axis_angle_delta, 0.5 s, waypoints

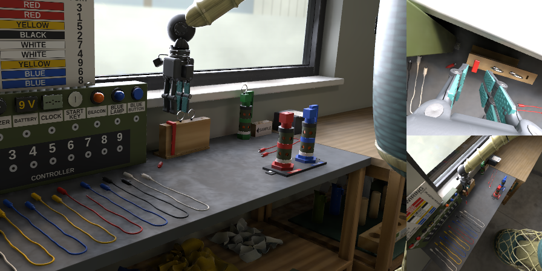R 841 -294 166, 4 -1 -100, -14 -99 0, 36. Base. Camera 5 784 423, 54 -80 -24, -82 -57 5

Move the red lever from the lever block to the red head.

position: 0.2 0.0 0.0; rotation: 0.18 -0.87 -0.46 0.4
base: 0.0 0.0 0.0
